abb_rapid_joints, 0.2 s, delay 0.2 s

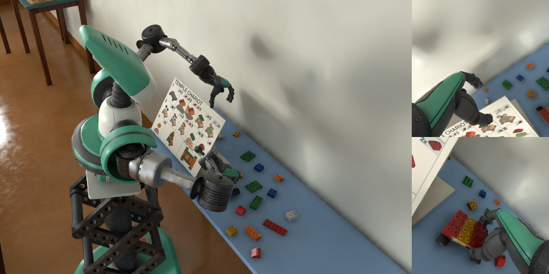R joints 97 47 -119 125 31 -57 84, 430 -82 53, 0 -1 -100, 95 30 0, 58, tips 15 10 124, 24 83 126, 6 83 125, -10 42 56, -22 42 51. L joints 125 46 -96 121 77 -94 91, 460 119 332, -1 0 -100, -95 -31 1, 74, tips 15 -2 124, 24 -91 125, 7 -91 125, -10 -41 66, -22 -40 59. Torso joints 245. Base. Camera -26 -1215 1285, 24 74 -63, 96 -28 3
T_ROB_R: MoveAbsJ [96.7,46.6,-118.8,124.7,31.5,-56.6,84.4], vmax, fine, tool0;
T_ROB_R: g_MoveTo 57.6;
T_ROB_R: Set_thumb [15.1,10.1,124.4];
T_ROB_R: Set_index [23.7,82.7,125.5];
T_ROB_R: Set_middle [6.5,82.7,125.3];
T_ROB_R: Set_ring [-9.9,42.3,56.1];
T_ROB_R: Set_little [-21.8,41.5,50.7];
T_ROB_L: MoveAbsJ [124.7,45.6,-95.9,121.1,77.2,-93.8,91.2], vmax, fine, tool0;
T_ROB_L: g_MoveTo 73.7;
T_ROB_L: Set_thumb [15.2,-2.0,124.3];
T_ROB_L: Set_index [23.8,-90.7,125.4];
T_ROB_L: Set_middle [6.8,-90.7,124.9];
T_ROB_L: Set_ring [-9.6,-40.7,65.7];
T_ROB_L: Set_little [-21.7,-39.5,59.1];
Set_torso [245.1];
Set_base [0.0,0.0,0.0];

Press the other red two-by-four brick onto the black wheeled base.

T_ROB_R: MoveAbsJ [96.1,46.6,-118.9,124.7,30.6,-56.7,84.7], vmax, fine, tool0;
T_ROB_R: g_MoveTo 42.7;
T_ROB_R: Set_thumb [17.0,41.3,118.4];
T_ROB_R: Set_index [22.6,65.4,123.3];
T_ROB_R: Set_middle [6.1,66.4,122.0];
T_ROB_R: Set_ring [-10.3,41.7,56.3];
T_ROB_R: Set_little [-21.1,40.7,51.1];
T_ROB_L: g_MoveTo 73.9;
T_ROB_L: Set_thumb [15.3,-1.6,124.3];
T_ROB_L: Set_index [23.8,-90.9,125.4];
T_ROB_L: Set_middle [6.7,-90.9,124.9];
T_ROB_L: Set_ring [-9.6,-40.8,65.3];
T_ROB_L: Set_little [-21.4,-39.5,58.5];
Set_base [-0.1,0.0,0.0];
